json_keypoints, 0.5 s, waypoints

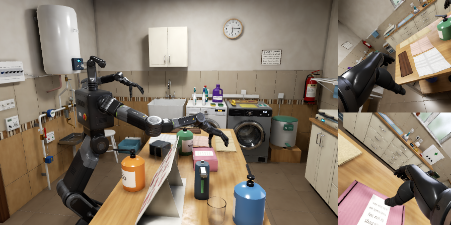R 540 -654 994, 12 -10 -99, 74 -66 16, 83, tips 15 -2 124, 21 96 125, 4 96 125, -13 97 122, -28 97 106. L 450 200 1233, 21 -15 -97, -79 55 -26, 94, tips 15 8 124, 21 -101 125, 4 -101 126, -13 -101 122, -28 -101 104. Base. Camera -567 -1540 1537, 61 76 -23, 78 -62 -1
{"right": {"points": [525.9, -641.6, 1112.3, 502.2, -620.2, 985.8, 577.9, -687.7, 1001.8], "thumb": [15.4, -2.0, 124.0], "index": [21.2, 95.6, 125.5], "middle": [4.3, 95.9, 125.4], "ring": [-12.8, 96.6, 121.9], "little": [-27.8, 96.8, 106.2]}, "left": {"points": [424.9, 218.1, 1349.3, 405.0, 231.8, 1218.6, 495.3, 168.5, 1248.1], "thumb": [15.0, 7.7, 124.4], "index": [20.8, -101.5, 125.3], "middle": [4.1, -101.4, 125.6], "ring": [-12.8, -101.2, 121.7], "little": [-27.8, -100.6, 104.3]}, "base": [0.0, 0.0, 0.000]}

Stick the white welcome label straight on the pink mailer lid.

{"right": {"points": [514.1, -579.7, 1201.3, 482.2, -561.5, 1075.9, 571.4, -611.9, 1088.4], "thumb": [15.4, -2.1, 124.0], "index": [21.2, 95.2, 125.5], "middle": [4.3, 96.0, 125.4], "ring": [-12.7, 96.0, 121.9], "little": [-27.7, 97.5, 105.8]}, "left": {"points": [424.4, 218.6, 1349.4, 404.5, 232.2, 1218.7, 494.8, 168.9, 1248.2], "thumb": [15.1, 7.8, 124.7], "index": [20.7, -102.2, 125.3], "middle": [4.1, -101.6, 125.6], "ring": [-12.8, -101.3, 121.7], "little": [-28.2, -100.9, 104.9]}, "base": [0.1, 0.0, 0.000]}
